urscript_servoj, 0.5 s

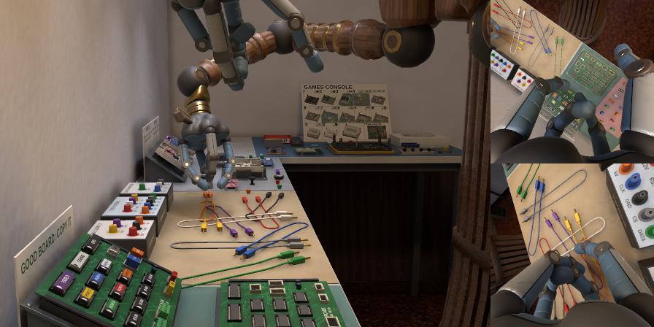R joints 59 95 -107 111 122 -56 110, 576 -166 90, -17 53 -83, 25 -80 -55, 0, tips 0 19 151, 19 0 179, 0 -24 110, -19 0 179. L joints 70 95 -68 104 123 -109 31, 541 363 364, -22 -29 -93, -96 25 15, 64, tips 0 110 179, 20 0 179, 0 26 114, -20 0 179. Torso joints 299. Base. Camera 581 1174 383, -6 -98 -18, -100 6 0
servoj([1.0215, 1.6611, -1.8694, 1.9454, 2.1241, -0.9823, 1.9225]) # right
rq_move(255) # right
set_thumb([0.000, 0.019, 0.151]) # right
set_index([0.019, 0.000, 0.179]) # right
set_middle([0.000, -0.024, 0.110]) # right
set_ring([-0.019, 0.000, 0.179]) # right
servoj([1.2245, 1.6562, -1.1832, 1.8236, 2.1553, -1.8939, 0.5469]) # left
rq_move(171) # left
set_thumb([0.000, 0.110, 0.179]) # left
set_index([0.020, 0.000, 0.179]) # left
set_middle([0.000, 0.026, 0.114]) # left
set_ring([-0.020, 0.000, 0.179]) # left
set_torso([0.299])
set_base([0.000, 0.000, 0.0000])

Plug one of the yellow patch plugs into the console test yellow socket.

servoj([1.0084, 1.5863, -1.9507, 1.9800, 2.0403, -0.6859, 2.1738]) # right
set_thumb([0.000, 0.026, 0.141]) # right
set_index([0.019, -0.001, 0.179]) # right
set_middle([0.000, -0.025, 0.114]) # right
servoj([1.2236, 1.6593, -1.1807, 1.8209, 2.1585, -1.8959, 0.5474]) # left
set_index([0.021, 0.000, 0.179]) # left
set_ring([-0.021, 0.000, 0.179]) # left
set_torso([0.297])
